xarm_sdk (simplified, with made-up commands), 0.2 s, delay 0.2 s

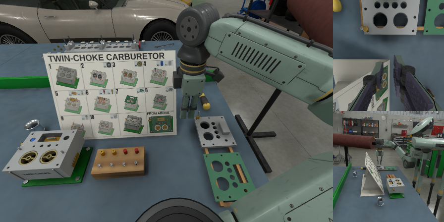R 573 27 989, 0 0 -100, -96 -28 0, 18. Base. Head 13 45. Camera 236 18 1316, 69 15 -70, 22 -98 0
arm.set_servo_cartesian([573.5, 26.7, 988.7, -179.9, -0.3, -73.9])
arm.set_gripper_position(128)
base.move(0.0, 0.0, 0.0)
head.move(12.6, 44.8)

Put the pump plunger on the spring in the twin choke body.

arm.set_servo_cartesian([637.2, -4.2, 971.1, -180.0, -0.2, -73.9])
arm.set_gripper_position(127)
base.move(0.0, 0.1, 0.0)
